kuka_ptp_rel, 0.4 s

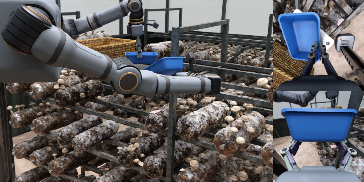R joints 55 -19 29 75 -105 90, 507 173 1246, -52 85 -4, 85 51 -10, 97. L joints 20 74 101 70 -107 4, 458 501 1277, 12 12 -99, -8 -99 -13, 2. Torso joints 932. Camera 227 -1112 1539, 13 96 -26, 99 -13 1

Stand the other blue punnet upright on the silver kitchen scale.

R: PTP_REL {A1 0.29, A2 0.02, A3 -0.54, A4 0.03, A5 0.09, A6 -0.24}
R: GRIP(94.7)
L: PTP_REL {A1 -1.32, A2 0.50, A3 -0.71, A4 -0.53, A5 1.52, A6 -0.20}
L: GRIP(0.0)
